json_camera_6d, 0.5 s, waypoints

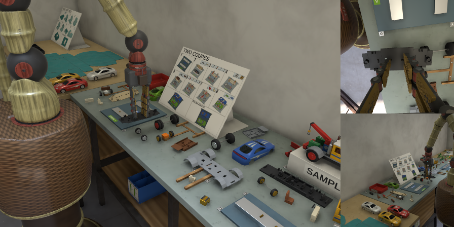R -120 -7 1204, 0 90 44, 86 -23 47, 30. Base. Camera 647, 1 -89 -46
{"arm": {"position": [-0.120, -0.007, 1.204], "rotation": [-0.518, -0.377, 0.768, 0.855, -0.226, 0.467], "gripper": 0.030}, "base": [0.000, 0.000, 0.000]}

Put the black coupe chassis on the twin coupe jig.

{"arm": {"position": [-0.160, -0.039, 1.266], "rotation": [-0.937, -0.164, 0.310, 0.350, -0.426, 0.834], "gripper": 0.012}, "base": [0.000, 0.000, 0.001]}
